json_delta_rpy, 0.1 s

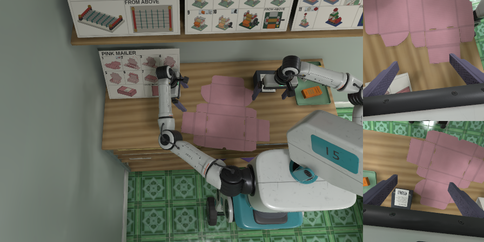R 440 8 1114, 0 0 -100, 0 100 0, 128. L 525 393 950, -4 -38 -93, -99 10 0, 128. Base. Camera -82 432 2203, 36 -1 -93, -3 -100 0

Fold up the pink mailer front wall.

{"right": {"rotation": {"roll": 0.0, "pitch": 0.0, "yaw": -4.2}}, "left": {"position": {"x": 0.4, "y": -0.4, "z": -3.5}}}
